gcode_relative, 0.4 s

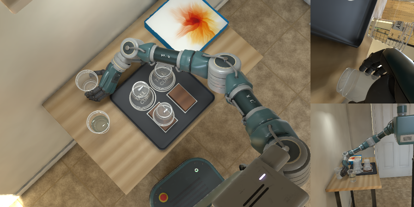R 631 66 38, 56 65 -52, -79 60 -11, 60, tips 15 7 124, 21 82 125, 4 82 125, -13 80 122, -28 83 110. Base. Camera 225 106 1224, 17 -15 -97, -62 -78 1

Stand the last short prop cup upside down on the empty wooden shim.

G91 G1 X0.3 Y0.1 Z22.9 A0.0 B0.0 C0.0 S43.3
M100 (thumb) -0.3 3.0 0.0
M100 (index) 0.0 -1.9 0.0
M100 (middle) 0.0 -2.0 0.0
M100 (ring) -0.1 1.7 0.1
M100 (little) -0.1 0.5 0.0
